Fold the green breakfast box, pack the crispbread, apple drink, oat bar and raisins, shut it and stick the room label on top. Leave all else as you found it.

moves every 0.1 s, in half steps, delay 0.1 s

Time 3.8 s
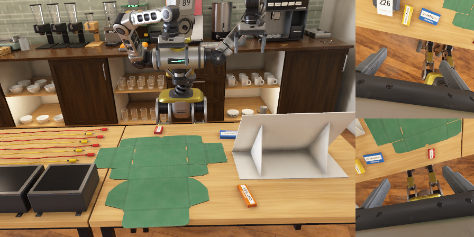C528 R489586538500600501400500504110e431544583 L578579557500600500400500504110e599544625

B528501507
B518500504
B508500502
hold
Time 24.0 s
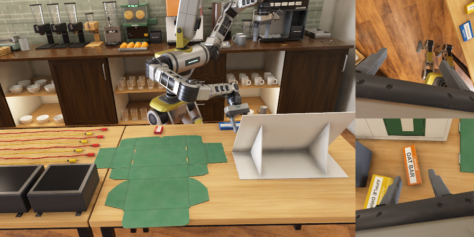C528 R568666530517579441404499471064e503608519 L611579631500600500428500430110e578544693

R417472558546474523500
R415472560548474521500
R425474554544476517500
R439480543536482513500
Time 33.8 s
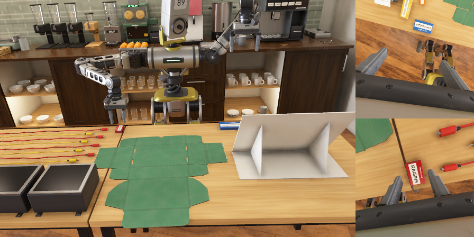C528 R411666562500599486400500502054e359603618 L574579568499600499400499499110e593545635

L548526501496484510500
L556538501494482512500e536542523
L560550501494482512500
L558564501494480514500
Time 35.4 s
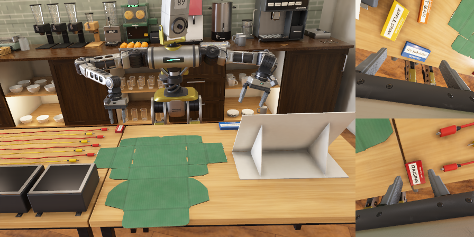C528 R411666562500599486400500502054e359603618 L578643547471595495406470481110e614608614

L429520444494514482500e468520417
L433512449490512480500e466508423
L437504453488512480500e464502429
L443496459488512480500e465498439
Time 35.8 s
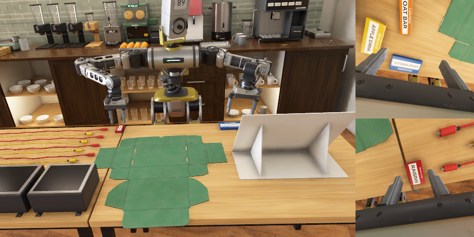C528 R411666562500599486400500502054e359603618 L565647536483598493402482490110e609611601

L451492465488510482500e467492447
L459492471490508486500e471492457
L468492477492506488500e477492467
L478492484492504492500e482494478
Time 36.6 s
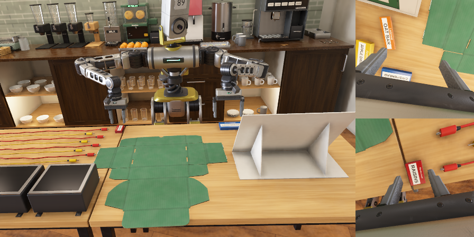C528 R411666562500599486400500502054e359603618 L550645526500598482400500501110e599608586

L500500500
R502500498500500500540 L500502500500500500480
R514496486500500500540e505494476
R531492471500498500540
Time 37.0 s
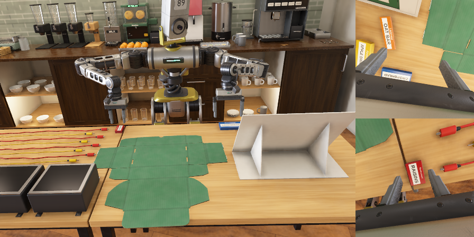C528 R412666561500599486400500502084e359603616 L550645526500598482400500501090e599608586

R555486447498498500516 L500500498
R576484430
R588480418496498500500
R590478414
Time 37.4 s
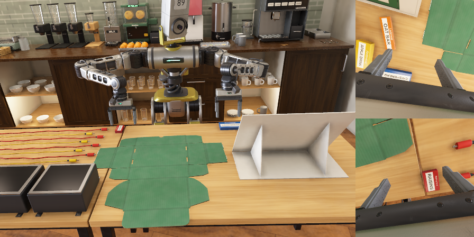C528 R425663549500599485400500501110e368604596 L550645526500598483400500501090e599608586

R590476416496498500500
R590478416
R590478416496498500500
R588478416
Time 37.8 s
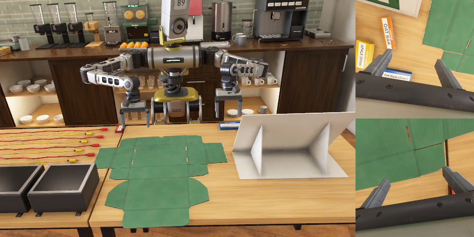C528 R442659533500599483400500500110e381604580 L550645526500598482400500501090e599608586

R588478416496498500500
R588478416496498500500
R580480426496498500500
R565484439496498500500
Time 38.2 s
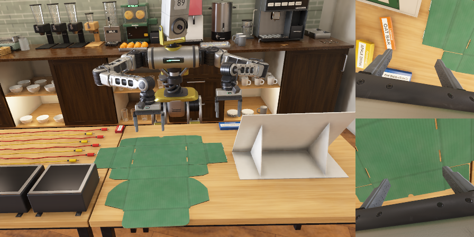C528 R461654514500598482400500499110e402602566 L550645526500598482400500501090e599608586

R537492463
hold
R498500496
R498500498498500500500
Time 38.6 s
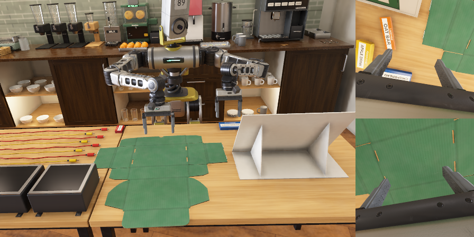C528 R470652506500598481400500498110e414601562 L550645526500598483400500501090e599608586

R498502500 L500502500500500500490
R498516498
R496534496 L500502500
R496562494 L500506500502500500500
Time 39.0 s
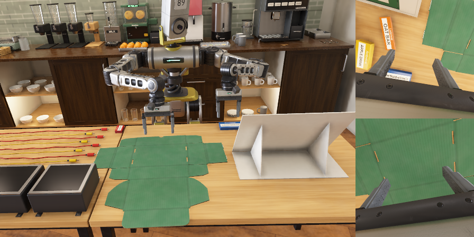C528 R470654506500598480400500498110e414603562 L550645526500598482400500501080e599608586

R494586492 L500508500
R494590492 L500510500504500500500
R494576492 L500512500
R496550496 L498516502504500500500
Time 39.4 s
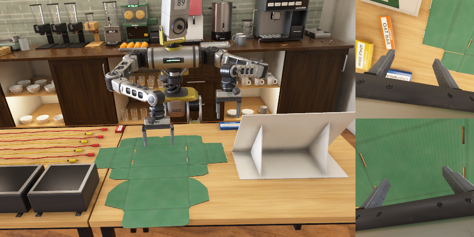C528 R469669504500598480400500498110e415609562 L550647526500599484400500501080e599609586

R498530500 L498518502504502500500
R500524500 L498522500504502500500
R502524500 L500526500506500500500
R504522506500502500500 L500528500506500502500
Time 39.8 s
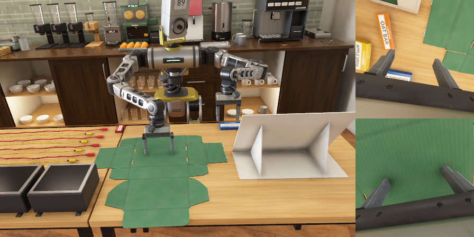C528 R468677504500598480400500498110e416613563 L550650526499599487400500501080e598610585

R508522514500502500500 L500528498506500502500
R515522532 L500530498506500500500
R523522549 L498530500508500500500
R527524557504502500500 L498528500508500502500
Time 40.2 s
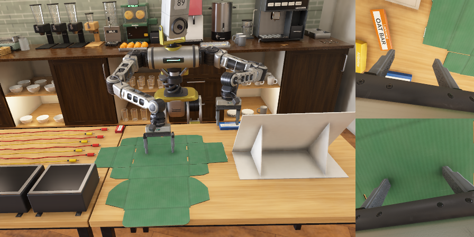C528 R470677506500597478400500499110e415613563 L550657526499600491400499501080e597612585

R527524559 L498528498506500502500
R527524563506502500500 L500526498506500500500
R527524563 L500522500
R527524563504502500500 L500518500504500500500
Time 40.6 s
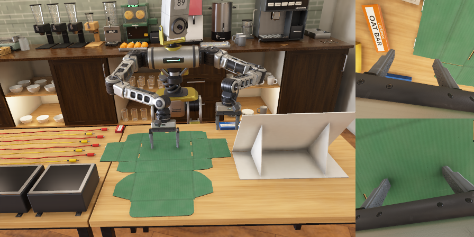C528 R475677516500597477400500501110e413613563 L550662526498600497400498501080e596615584

R527522561 L500518500504500502500
R523524554506500500500 L498518498504500502500
R519524546 L498516498504500500500
R513524532
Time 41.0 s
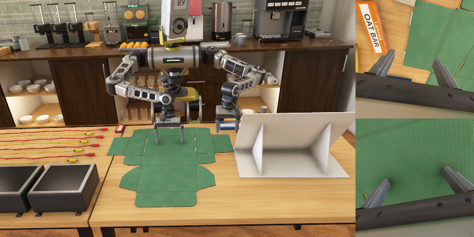C528 R481677527499597477400500503110e414614563 L549667527497600500400497501080e595617583

hold
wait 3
L502502498
hold
hold
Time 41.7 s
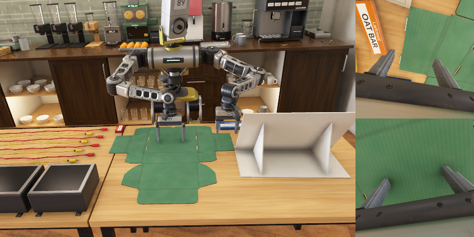C528 R482677529499597477400500503110e414614563 L549667527497600500400497501080e595617583

L500500498
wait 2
R502524508 L500514496
R500526504 L498528492500502502500
L496542490
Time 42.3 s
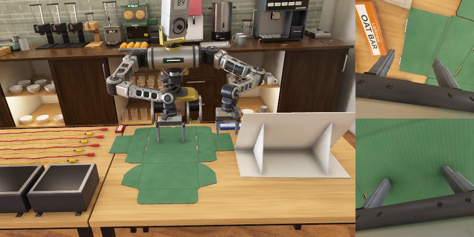C528 R482677529499598478400500503110e414614563 L549670526497600500400497502080e594618583

L496548490500502500500
L496542492500502500500
L494530496
L492516498
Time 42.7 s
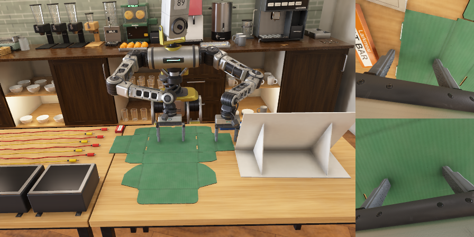C528 R482677529499598479400500503110e414614563 L548678525496600500400496503080e593621583

L488506498
L486506500
L486506500
L490506500
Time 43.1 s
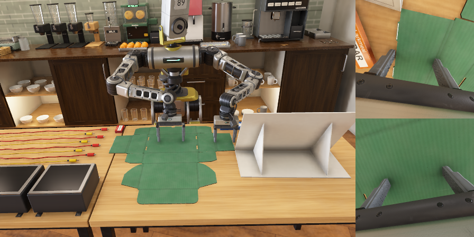C528 R482677529499598479400500503110e414614563 L547678525497600500400497503080e592621582

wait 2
L494498498
L494486500
L490470500500500506500
L486456500500500514500
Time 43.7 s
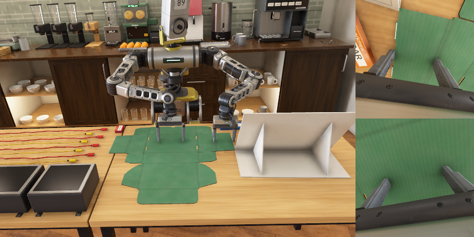C528 R482677529499598479400500503110e414614563 L546677525497600500400497503081e591621582

L476448499502500518500
L468446499502500520500
L460450499502502518500
L456458501502502514500
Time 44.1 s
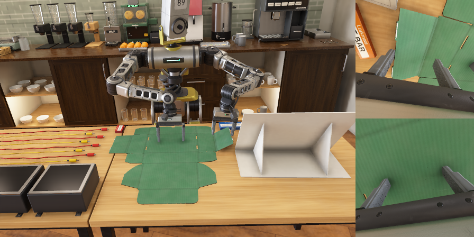C528 R482677529499598479400500503110e414614563 L543665525486599500401486502081e593618582

L448466501500500512500e488488486
L452476501
L500498498502502506500
L552526497
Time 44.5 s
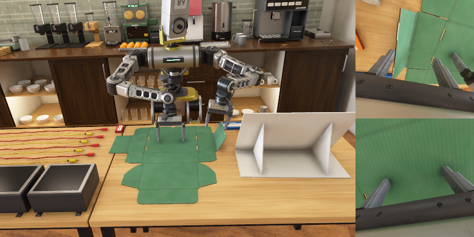C528 R482677529499598478400500503110e415614563 L535658525481598500402481502080e591616579

L570570497500500500500
L554602497500500496500
L520582498500500496500
L492536498
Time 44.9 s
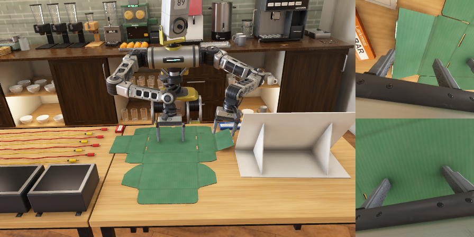C528 R482677529499598479400500503110e414614563 L546671525482598501402482503080e595620585

L480490498500500502500
L482466500500500506500
L478456498500500508500
L474458497500500506496
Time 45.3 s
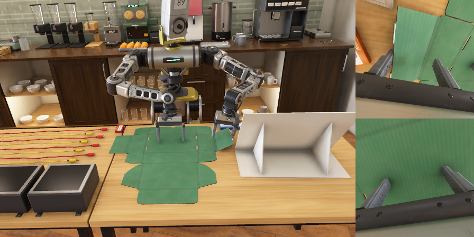C528 R482677529499598479400500503110e415614563 L544671525480598500402480503080e594621584

L470464499500500502500
L468474499500500496484
L468486499502500492500
L470496497500500488486
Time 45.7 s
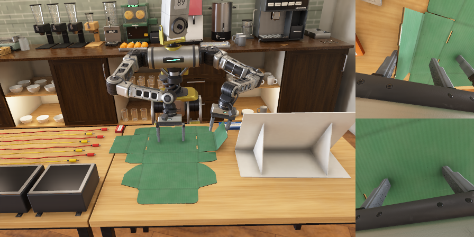C528 R482677529499598479400500503110e415614563 L538663525479598500402479503064e592619582

L480504498500500484500e477488475
L490512498500500480481
L510514498500500478500
L524510497500502482468
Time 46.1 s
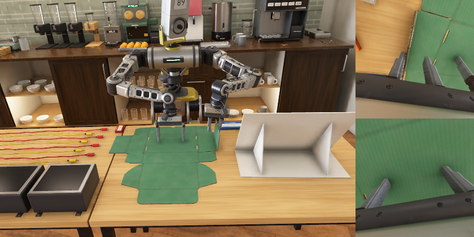C528 R482677529499598479400500503110e415614563 L534663525491600500400491502032e587617577

L520506496500500490500
hold
L502504498
hold
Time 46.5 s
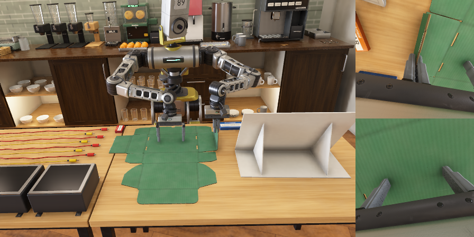C528 R482677529499598479400500503110e415614563 L537664525499600500400499502002e587616576

hold
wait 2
L502506498
hold
hold
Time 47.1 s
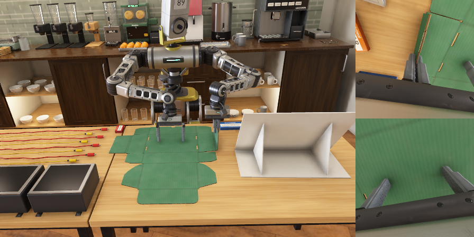C528 R482677529499598479400500503110e415614563 L537665525499600500400499502002e587616576

hold
L500494498
L498482498
L492466498
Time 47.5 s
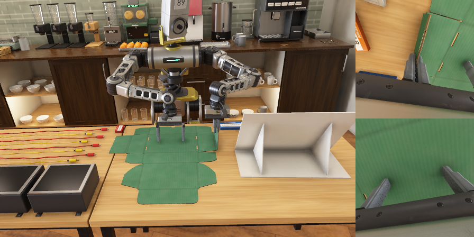C528 R482677529499598479400500503110e415614563 L537663525499600500400499502002e587616576

L484452498
L472446497
L464446499
L458454499
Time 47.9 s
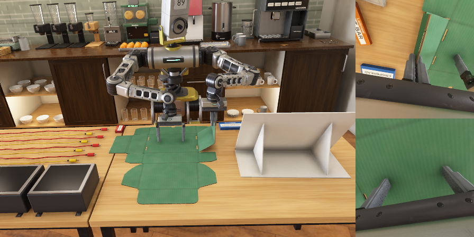C528 R482677529499598479400500503110e415614563 L531652525500600500400500502002e583612572

L460466499e474472479
L472480497e486472488
L490494498e498480496
L512518496
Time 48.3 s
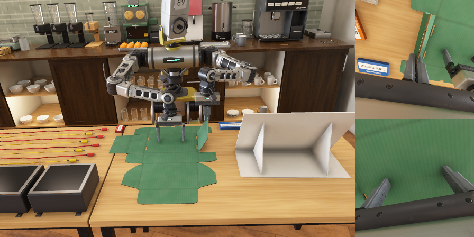C528 R482677529499598479400500503110e415614563 L525647525500600500400500502002e580608570

L534536497500502500540
R500516504 L550530495500502500540
R502504504 L562506495500500500540
R506478510 L554474497498500502517
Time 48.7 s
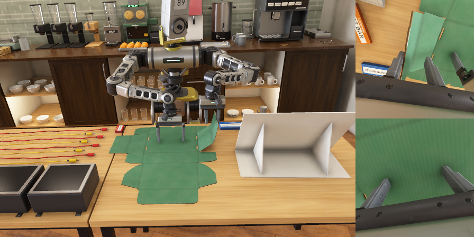C528 R482677529499598479400500503110e414614563 L533652525500600501400500503055e584609572

R506452514500500500470 L536458501498500502540
R492454506 L504470502498500500540
R468474499504500500500 L476490505498500498521
R438480495508500500500 L444502511494500500500
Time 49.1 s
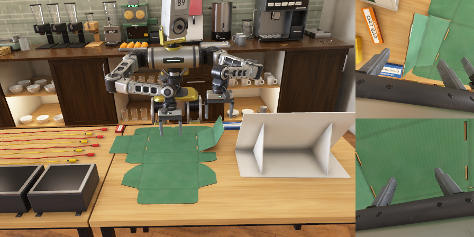C528 R481670531499598480400500503080e413610563 L538645525500600499400500503110e589606576

R416472494510500500500 L420502516488500500500
R404468494510500498500 L406502518486500500500e463500475
R398472494510500498500 L402504518488500500500e453498471
R396484494510500500500 L404514516490500502500
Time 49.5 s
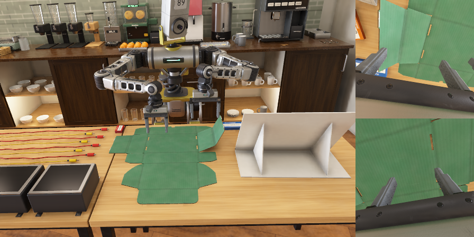C528 R463664530500599486400501503080e400607567 L521645528500600491400500503110e582607571

R396496496510500500500 L410528512490500502500
R396508496510500498500 L416544508492500502500
R396516496508500498500 L418554506494500500500
R396518496508500498500 L420560504494500500500
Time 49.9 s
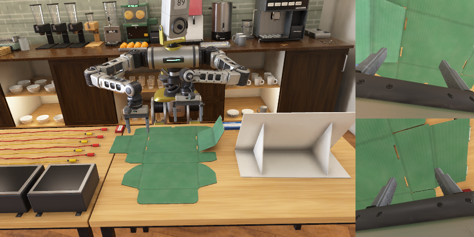C528 R440663529501600494400502502080e385606576 L502653531500599484400500503110e570609565

R398516498508500498500 L422560502494500502500
R410514498506500498500 L432552501496500502500
R428510496504500498500 L446540503496500500500
R460506497 L470522501e476506497
